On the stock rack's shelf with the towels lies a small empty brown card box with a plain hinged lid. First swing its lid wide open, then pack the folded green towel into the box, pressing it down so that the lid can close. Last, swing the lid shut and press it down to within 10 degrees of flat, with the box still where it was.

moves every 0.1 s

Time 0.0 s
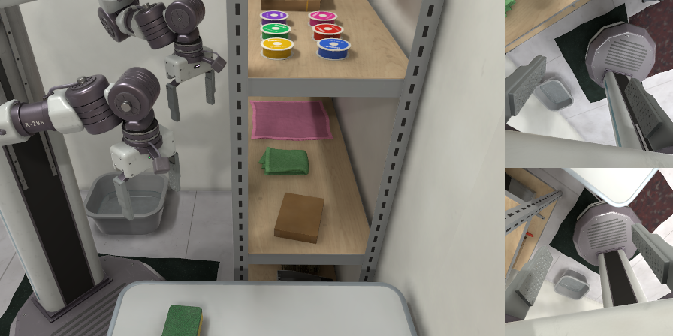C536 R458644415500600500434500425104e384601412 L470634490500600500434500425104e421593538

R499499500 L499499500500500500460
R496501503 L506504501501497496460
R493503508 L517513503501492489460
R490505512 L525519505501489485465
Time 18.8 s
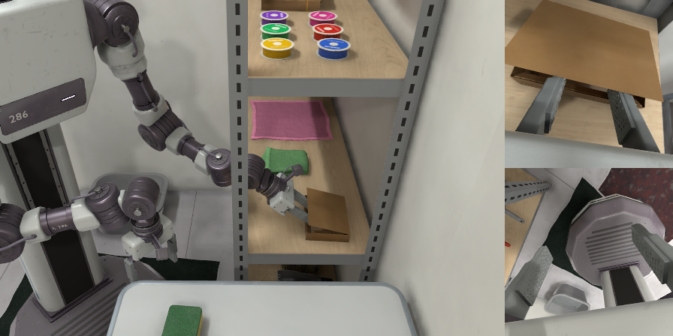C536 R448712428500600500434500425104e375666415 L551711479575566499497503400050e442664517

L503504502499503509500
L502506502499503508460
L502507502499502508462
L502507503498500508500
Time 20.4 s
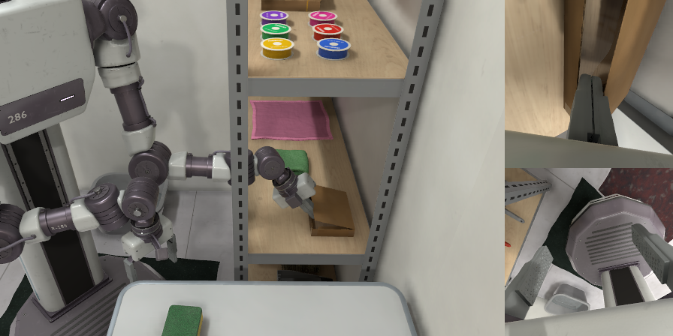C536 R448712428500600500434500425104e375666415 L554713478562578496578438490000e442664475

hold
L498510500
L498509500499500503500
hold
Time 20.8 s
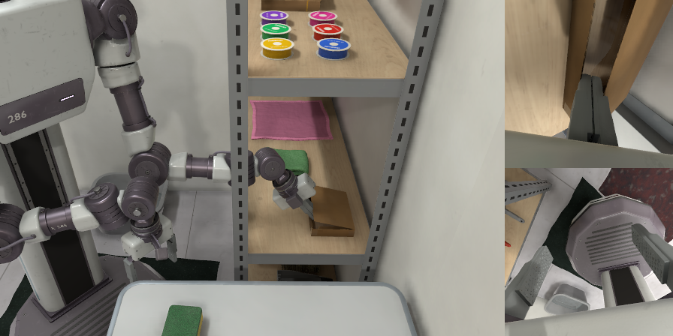C536 R448712428500600500434500425104e375666415 L554714478561579496579438493000e443664474

hold
hold
L500501501499497495500
L502495501499494488510
L502491501499494483507
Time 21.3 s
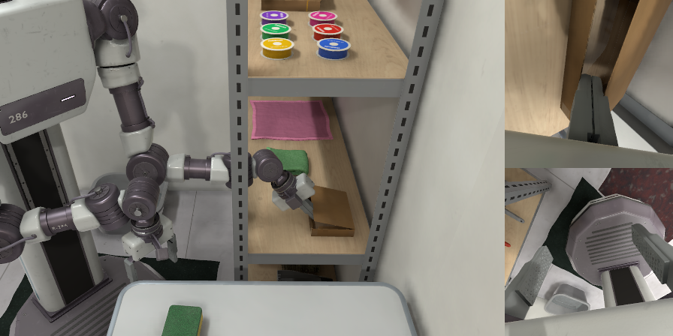C536 R448712428500600500434500425104e375666415 L555713478567574497574433497000e440664473

L502489500499497482515
L501488500499500482500
L502487500498502484520
L501488500498502489500
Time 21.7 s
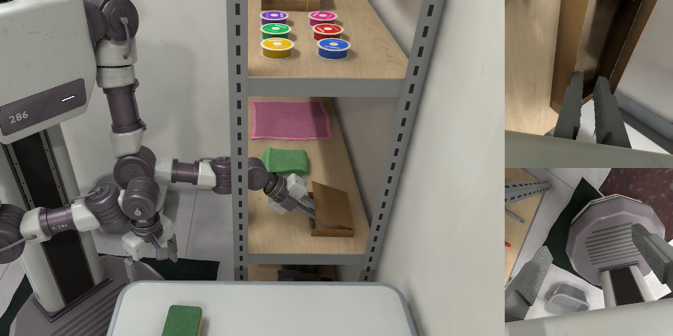C536 R448712428500600500434500425104e375666415 L556709478582557497557418499019e432665473

L501491500498502494516
L501492500498503498500
L501492500498503499516
L500493500498503500500
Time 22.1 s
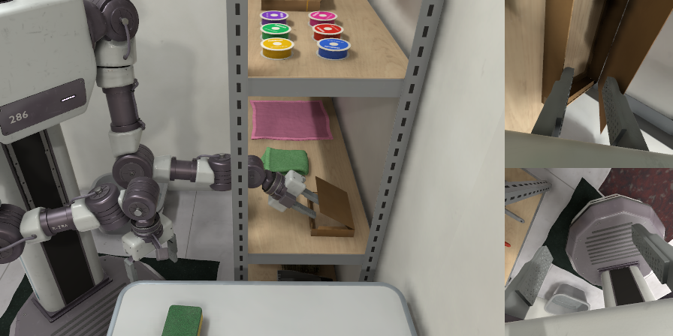C536 R448712428500600500434500425104e375666415 L556706478584553493553415499040e431666475

L500492500498503500516
L500493500
L501492500499502500516
L501493500498503501500
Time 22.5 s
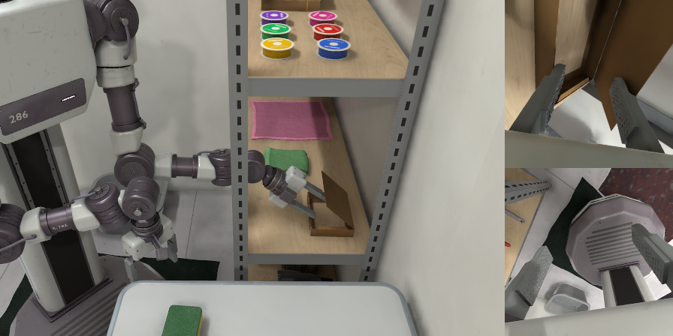C536 R448712428500600500434500425104e375666415 L557703478584553489553415499060e432666477

L502493500498503503516
L503495501498503505500
L504496499498503508516
L504498500498503510500
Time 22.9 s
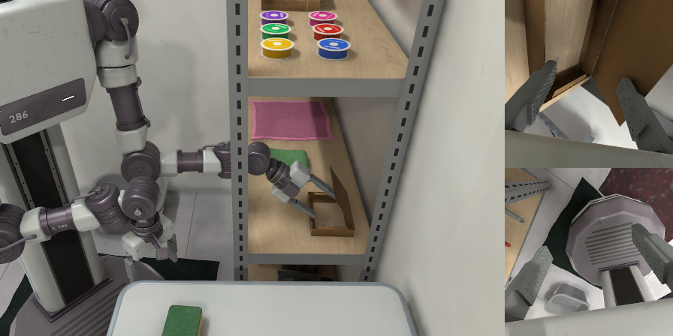C536 R448712428500600500434500425104e375666415 L558701478580558484559419499080e436666479

L505498500498502512515
L507500500499501513500
L509501500500501515516
L509504500500501515500
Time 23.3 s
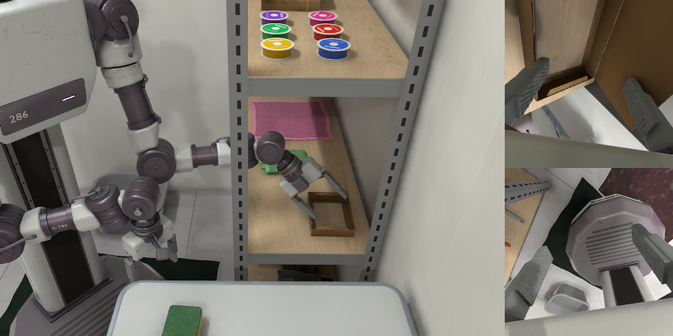C536 R448712428500600500434500425104e375666415 L561702478568571482572430499098e446665480

L510505501500500515500
L506508500500500513500
L502507499501501512500
L493507497501503509500
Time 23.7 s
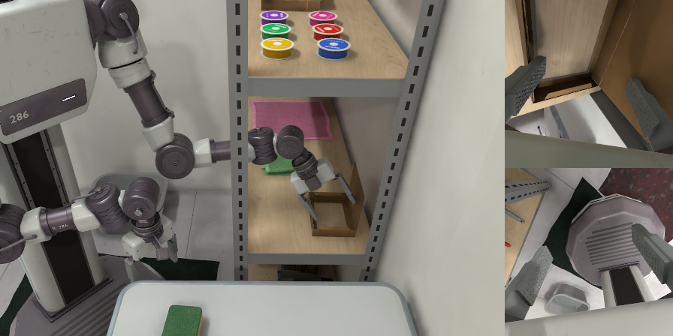C536 R448712428500600500434500425104e375666415 L564705478554582481584445498104e457661481

L487504497500504506500
L479504495500506505500
L475502495500507505500
L474502495501507505500
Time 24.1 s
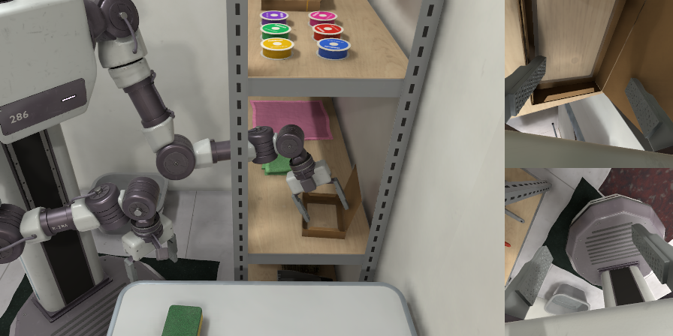C536 R448712428500600500434500425104e375666415 L557707476545586478587452492104e456661479

L474502494501507505500
L474502494501507505500
L474503495501507505500
L477502496501506505500
